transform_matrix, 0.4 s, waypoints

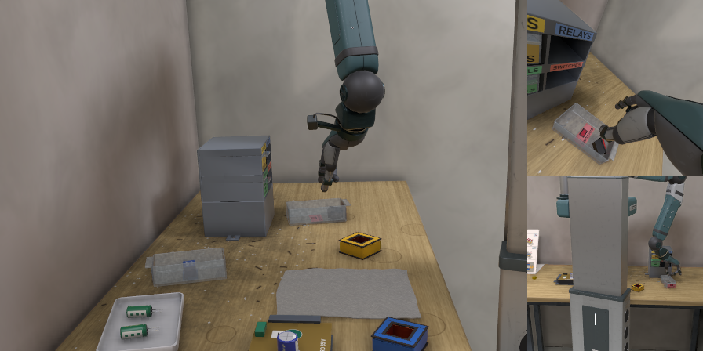R 307 -265 72, 12 6 -99, 49 -87 0, 22, tips 28 42 122, 24 109 123, 5 48 104. Base. Camera -73 813 386, 43 -87 -24, -90 -43 -6
matrix: 0.864 0.490 0.119 0.307 0.485 -0.872 0.065 -0.265 0.135 0.002 -0.991 0.072; gripper: 0.022; thumb: 0.028 0.042 0.122; index: 0.024 0.109 0.123; middle: 0.005 0.048 0.104
base: 0.000 0.000 0.000

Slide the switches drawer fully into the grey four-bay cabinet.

matrix: 0.864 0.489 0.118 0.307 0.485 -0.872 0.065 -0.265 0.135 0.002 -0.991 0.072; gripper: 0.096; thumb: 0.016 -0.011 0.123; index: 0.021 0.105 0.124; middle: 0.004 0.107 0.125
